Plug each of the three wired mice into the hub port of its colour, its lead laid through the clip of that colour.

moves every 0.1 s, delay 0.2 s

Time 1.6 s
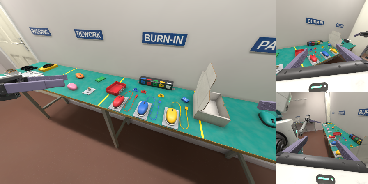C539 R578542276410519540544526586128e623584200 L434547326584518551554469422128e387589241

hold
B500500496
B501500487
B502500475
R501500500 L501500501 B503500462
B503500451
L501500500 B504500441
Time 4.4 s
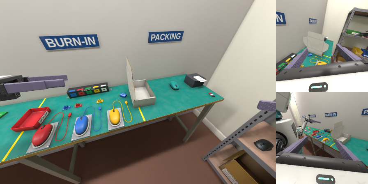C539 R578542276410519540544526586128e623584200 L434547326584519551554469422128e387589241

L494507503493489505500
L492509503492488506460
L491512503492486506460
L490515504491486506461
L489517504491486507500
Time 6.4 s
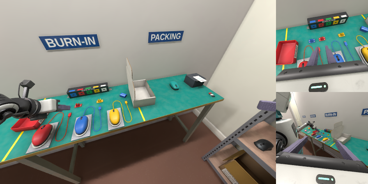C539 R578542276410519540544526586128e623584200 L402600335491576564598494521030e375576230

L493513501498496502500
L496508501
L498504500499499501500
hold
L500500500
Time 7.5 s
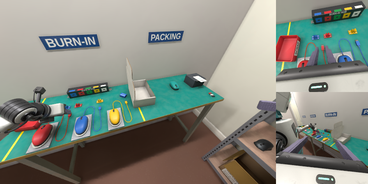C539 R578542276410519540544526586128e623584200 L397611337481578559595500530030e377579233

L500510504
L500506502
hold
L500501500
L500500500500500500470
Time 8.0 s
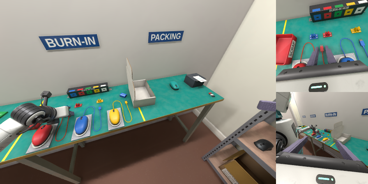C539 R578542276410519540544526586128e623584200 L398617339481578560595500530030e379583233

hold
hold
hold
hold
hold
hold
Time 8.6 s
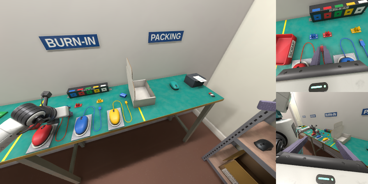C539 R578542276410519540544526586128e623584200 L398617339481578560595500530014e380583233

hold
L503490501
L506480505
L510480518
L512486531
L507493540
L499499542
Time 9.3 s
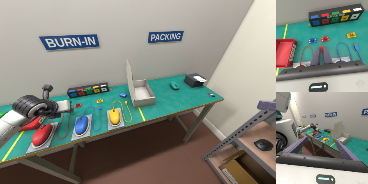C539 R578542276410519540544526586128e623584200 L401610345481578560595500530014e381583239

L493503538
L490507532
L492512524
L494515516
L496514510
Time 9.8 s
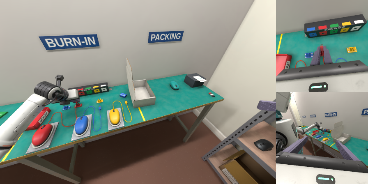C539 R578542276410519540544526586128e623584200 L399611365481578559595500530014e389583256

L497510507
hold
hold
L500500500
hold
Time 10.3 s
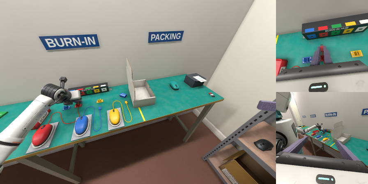C539 R578542276410519540544526586128e623584200 L398616369481578560595500530014e392584259

hold
L501499503
L503497507
L504493511
L504490512
L503488512
L502490511
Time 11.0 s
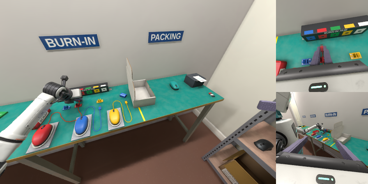C539 R578542276410519540544526586128e623584200 L399615372481578560595500530014e394584262

L500494509
L499497508
L498499507
L498500507
L498500508e499493505
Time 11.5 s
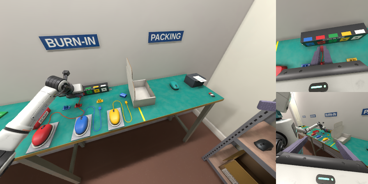C539 R578542276410519540544526586128e623584200 L399611377481578560595500530014e396581267

L497499509e498491505
L496499509501500500500e500494505
L496499512503500500500
L495499514504500501500
L494499515
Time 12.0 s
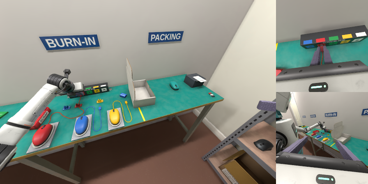C539 R578542276410519540544526586128e623584200 L398611381482579559595500530014e397578270

hold
hold
L497499508
L498500504503500501500
L499500501502499500500
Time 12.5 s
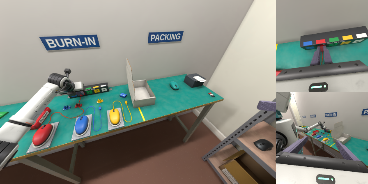C539 R578542276410518540544526586128e623584200 L398611382482579558596500529014e397578272

L500499500
hold
hold
L500499500500500500516
hold
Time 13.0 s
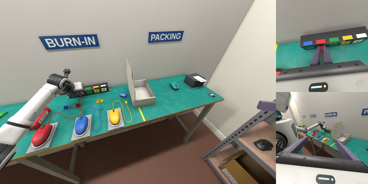C539 R578542276410519540544526586128e623584200 L398611381482578559595500530014e397578270

hold
hold
hold
hold
hold
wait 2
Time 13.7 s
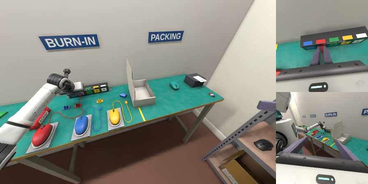C539 R578542276410519540544526586128e623584200 L398611381482578559596500530024e397578270

hold
L500501500
hold
L500501500
L500501500
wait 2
L503494492
L507488484
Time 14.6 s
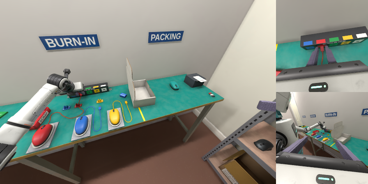C539 R578542276410519540544526586128e623584200 L398611381482578559595500530030e397578270

L515485477
L524486473
L533493472500500500500
L541500473
L546504474500500500500e505509497
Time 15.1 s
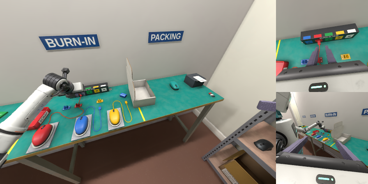C539 R578542276410519540544526586128e623584200 L406605371481578560596500530030e393579265

L546505475e503503500
L543505477500500500500e500497504
L538505479e500494506
L531504483e501494507
L526503486e502494508
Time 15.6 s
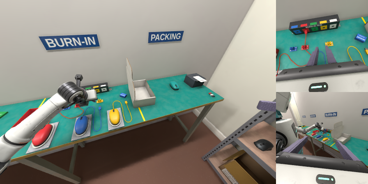C539 R578542276410519540544526586128e623584200 L428607358481577561596500530030e394582264

L519503490e501495507
L512502494e501495505
L507501496e499495503
L504500498e498495502
L502501499500500500500e498497501
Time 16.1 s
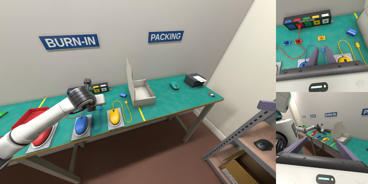C539 R578542276410519540544526586128e623584200 L440608351481577561595500530030e395579268

hold
hold
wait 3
L499499500
hold
hold
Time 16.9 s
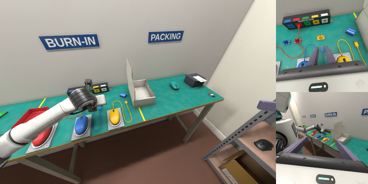C539 R578542276410519540544526586128e623584200 L441608350481577561595500530030e394577268

hold
L499509503
L498518506
L498520506
L499517504
L499511502
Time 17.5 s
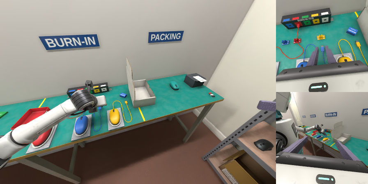C539 R578542276410519540544526586128e623584200 L440612352481577561595500530030e394578268

L500507501
hold
L500501500
L500500500500500500470
hold
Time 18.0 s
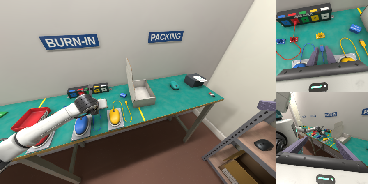C539 R578542276410519540544526586128e623584200 L440617353481577561595500530030e395580267

hold
hold
hold
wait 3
L495491498
L489482497
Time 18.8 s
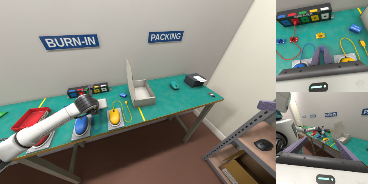C539 R578542276410519540544526586128e623584200 L440617353481577561595500530014e395580267

L478480494
L468483492
L458490491
L452497490
L449500489
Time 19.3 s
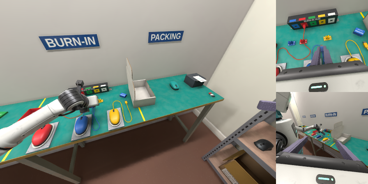C539 R578542276410519540544526586128e623584200 L429609350481577561596500530014e388575262

L449501488
L449501488
L450501490
L452501499
L456501510
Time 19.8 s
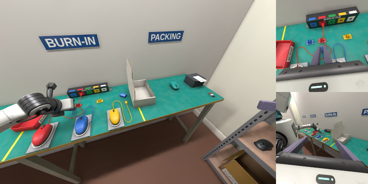C539 R578542276410519540544526586128e623584200 L401609344481577561596500530014e372563243

L468501523
L480501532
L489505533
L492508528
L495511521
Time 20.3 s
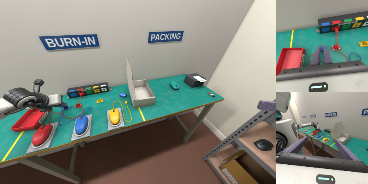C539 R578542276410519540544526586128e623584200 L383610354482578560596500530014e371560241

L497513515
L497512510
L498509506
L500504503
hold
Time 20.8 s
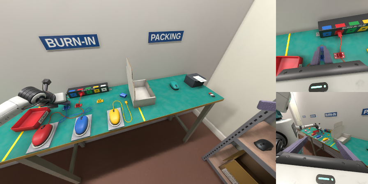C539 R578542276410519540544526586128e623584200 L381616364481577561595500530014e376566249

L500500500
hold
L501500501
L504498504
L507496509
L510493512
L511490514
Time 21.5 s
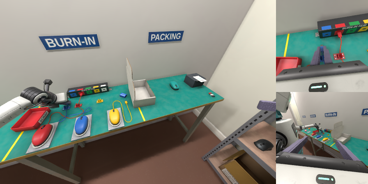C539 R578542276410519540544526586128e623584200 L382617365481577561595500530014e377567251

L509489513
L506490512
L502493510
L500497509
L498499508
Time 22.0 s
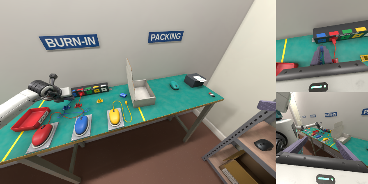C539 R578542276410519540544526586128e623584200 L386612371481577560595500530014e381568258

L498500508
L498500508
L497499508501500500500
L497500509
L496500512503500501500
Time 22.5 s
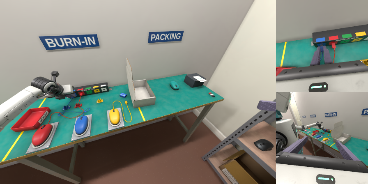C539 R578542276410519540544526586128e623584200 L386611376481578560595500530014e383568262

L495500514
L495500516504500501500
hold
L495500514
L497500509
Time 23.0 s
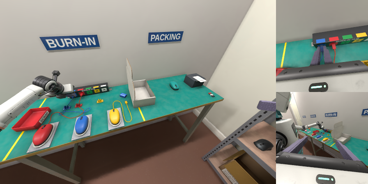C539 R578542276410518540544526586128e623584200 L385611378481578560596500530014e384568265

L498500504503500500500
L500500502501500500500
L500500500
L501500500
hold
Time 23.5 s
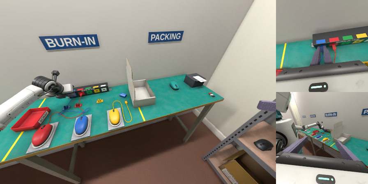C539 R578542276410519540544526586128e623584200 L385611378481577560595500530014e384568263

hold
L501500500500500499516
hold
hold
hold
hold
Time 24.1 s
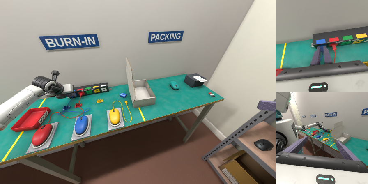C539 R578542276410519540544526586128e623584200 L385611378481577561595500530014e384568263

hold
hold
hold
L502493492
L507487485500501501500
L518484482500502500500e489492488
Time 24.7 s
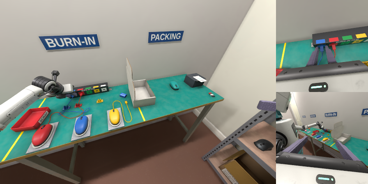C539 R578542276410519540544526586128e623584200 L385611377481577561595499530030e384568263

L529486482500503500500
L540491488500505500500
L549498495500507500512
L553502499501509500500
L554502500501510500500
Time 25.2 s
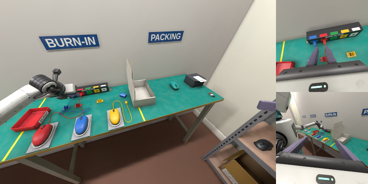C539 R578542276410519540544526586128e623584200 L400604369485577562597500524030e380566259

L554502500501510499500
L553502500501511500500
L553503500502512500500
L553503500502512500500
L553503499501511500500
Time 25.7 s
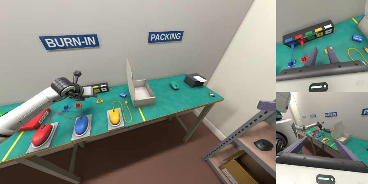C539 R578542276410519540544526586128e623584200 L429605368497575566600500505042e387571265

L553502500501510500500
L553502500501510499500
L552503499501509499500
L548502499501507500500
L544502500501505500500
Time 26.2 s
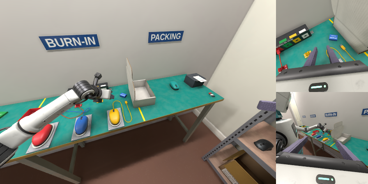C539 R578542276410519540544526586128e623584200 L458607368510574567599500485042e397576272

L536501500501503500500
L529502499500502500500
L520501500
L514501500
L508500500
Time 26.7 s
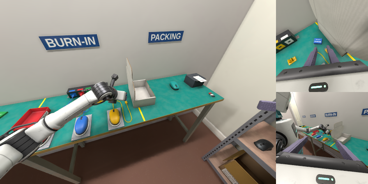C539 R578542276410519540544526586128e623584200 L479608367515573567598500478042e409578279

L504500500
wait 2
L500500500
hold
L500502500
L501509502
L501517505
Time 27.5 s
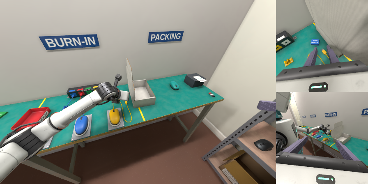C539 R578542276410519540544526586128e623584200 L482608367515573567598500478042e413579281

L501519505
L500517503
L499512500500497500500
L497506499500493500500
L496502498500491500500
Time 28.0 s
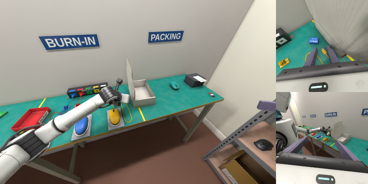C539 R578542276410519540544526586128e623584200 L482615369515573567598500478042e414581279

L495501497500490500500e505501502
L494500496500489500500e503496504
L493500496500489500500e501492506
L490500495500487500500e501491507
L488501493500486500481e502491507
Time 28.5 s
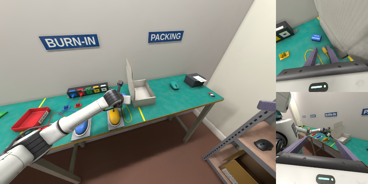C539 R578542276410519540544526586128e623584200 L480617368504573568600500495042e416582280

L489500494500489500500e500492505
L490500495499493500500e498494503
L494500497e498497502
L498500499500499500500
hold
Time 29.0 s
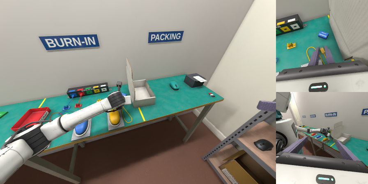C539 R578542276410519540544526586128e623584200 L474617365490573568599500515023e416578283

hold
hold
hold
L499501498500492499500e506493506
L498501495500485498500e511488511
L498501493500483498500e513488512
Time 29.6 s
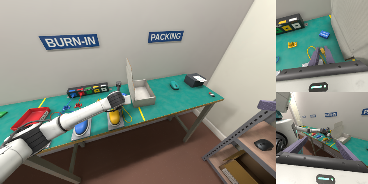C539 R578541276410519540544526586128e623584200 L474617365489573567598499518023e416578283

L498501493500485498500e512491510
L499501495500491499500e507495505
hold
hold
L500502498499500500477
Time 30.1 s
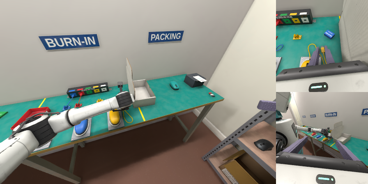C539 R578541276410519540544526586128e623584200 L473617362475573564591496540023e421573288

hold
hold
hold
L500501499
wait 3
L500500500500500500510
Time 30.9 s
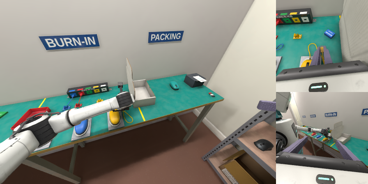C539 R578542276410519540544526586128e623584200 L473617362475573564591496540014e421573288

L500500500500500500507
hold
hold
L500500499
L500500497e498496501
L500500496500500500479e497494502
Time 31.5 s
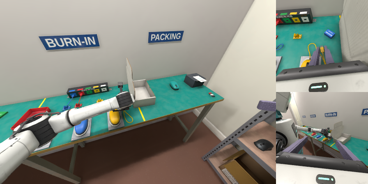C539 R578542276410519540544526586128e623584200 L473617362475573563591496540021e422573288

hold
hold
hold
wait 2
L495491499e493491502
L488482497500501500500e484480503
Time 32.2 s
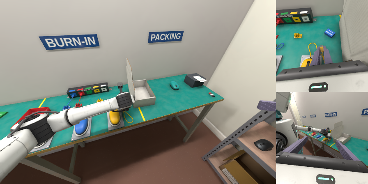C539 R578542276410519540544526586128e623584200 L473617361475573563591496540014e421571288

L475480495500502501500e470472499
L464484494499503501500e462476491
L454492493499504501500e455485481
L449498494499505501500
L448502500499505502500
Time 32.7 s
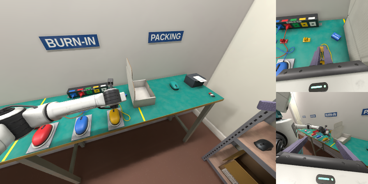C539 R578542276410519540544526586128e623584200 L460609359477573564593497537014e409562287

L452501509499504502500
L465501523500503501500
L478502535
L486504537
L490506531500500500500
